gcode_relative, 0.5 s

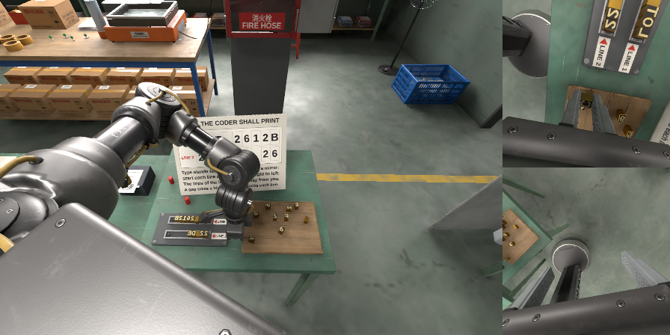R 441 -318 395, 0 0 -100, 0 -100 0, 110. L 361 211 72, 0 0 -100, 90 43 0, 19. Base. Head 28 50. Camera 119 36 744, 57 30 -77, 47 -88 0

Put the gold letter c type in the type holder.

T2 G91 G1 X-48.8 Y119.4 Z-2.2 A-0.1 B0.1 C0.8 S9.8
